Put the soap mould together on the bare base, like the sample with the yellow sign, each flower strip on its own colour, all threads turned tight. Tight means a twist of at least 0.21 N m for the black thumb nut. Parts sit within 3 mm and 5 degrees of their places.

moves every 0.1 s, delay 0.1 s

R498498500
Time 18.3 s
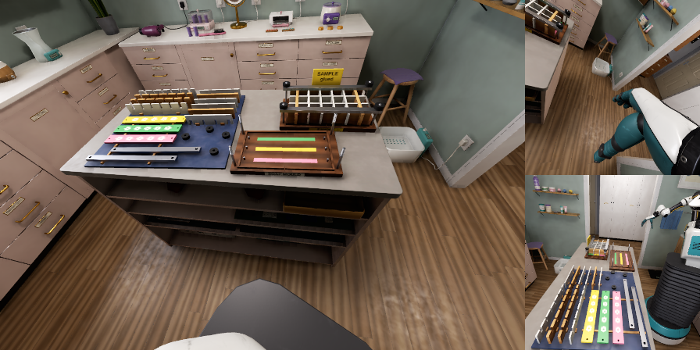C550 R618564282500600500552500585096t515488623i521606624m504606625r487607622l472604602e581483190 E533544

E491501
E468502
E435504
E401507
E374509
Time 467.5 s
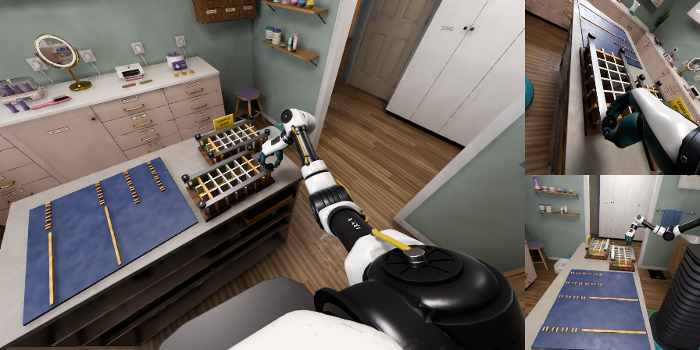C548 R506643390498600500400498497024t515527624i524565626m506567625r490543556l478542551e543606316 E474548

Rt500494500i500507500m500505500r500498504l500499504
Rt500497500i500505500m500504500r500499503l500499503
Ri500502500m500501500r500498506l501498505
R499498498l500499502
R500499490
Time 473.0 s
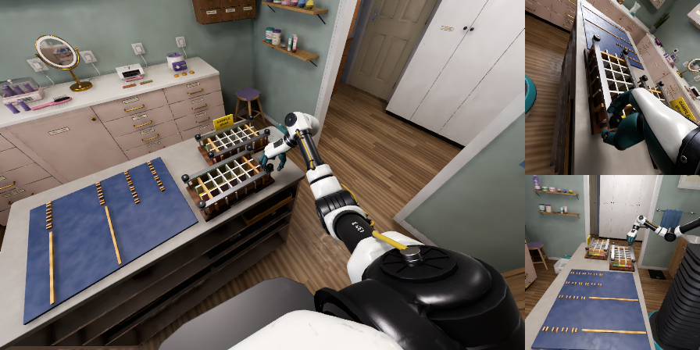C548 R508643389498600500400498496036t515523624i524571625m507576626r490540566l478539559e544606317 E474548

R504498522m499494499
R490498512i499496500m500499500
R475498499i499494500
R479498485i499496500
R496497476i500499500m500501500
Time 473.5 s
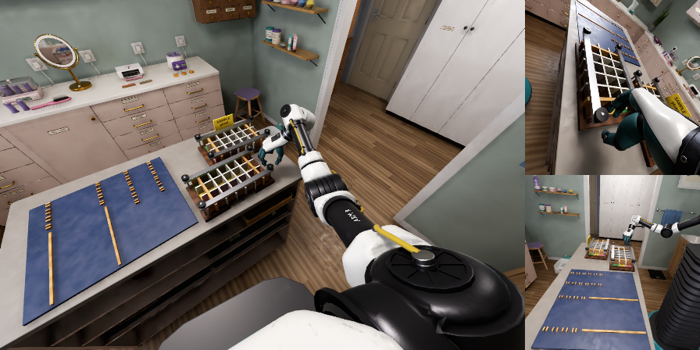C548 R503643395498600500400498497034t515522624i524571626m506571625r490540566l478539559e537603320 E474548

R503498471
R499498470t502502500i500501500
R509499477t503504500i500501500
R523498488
R521498503
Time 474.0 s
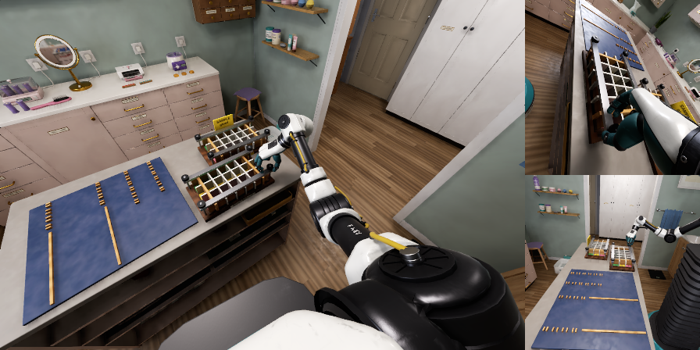C548 R505643384498600500400498497034t515522624i523571626m506571625r490540566l478539559e547611312 E474548

R505498514
R495499521
R497498525t500499500
R502499526m499495499
R506498523m499494499
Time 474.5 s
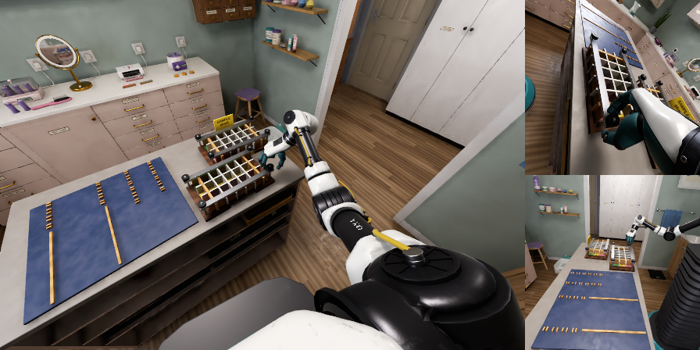C548 R508643391498600499400498496036t515522624i524574626m507574626r490540566l478539559e542604319 E474548

R506498514i499495499m500498500
R504497505m500501500
Ri499494499
R500497498i500495499m500501500
hold
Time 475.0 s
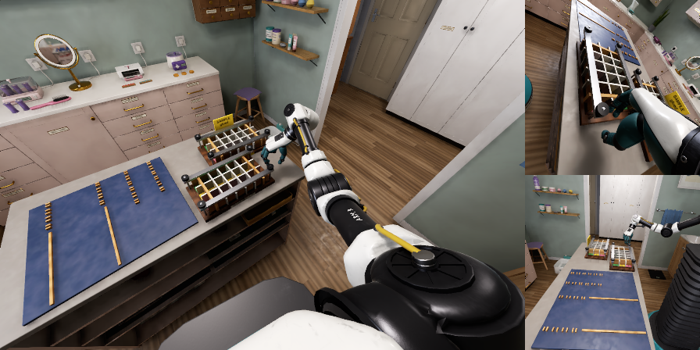C548 R509643396498600500400498497035t515522624i523573625m506571625r490540566l478539559e540600322 E474548

R491498496
R475498494i500496500
R473498487i500497500
R487498480i500500501
R502499473i500502500
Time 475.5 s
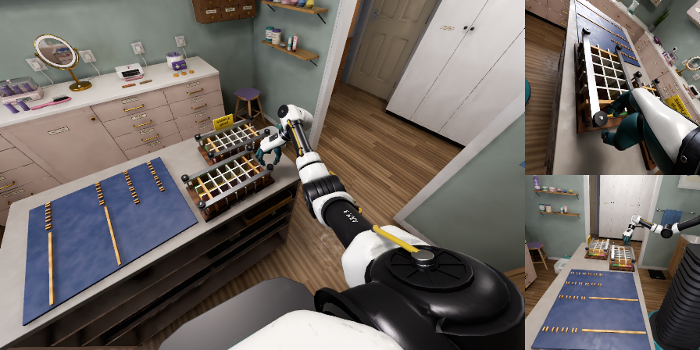C548 R502643394498600500400498497033t515522624i523568625m506571625r490540566l478539559e538604319 E474548

R500499470t503502500i500503500
R503499472
R517498481t504505500
R524498495t501501500
R513499510
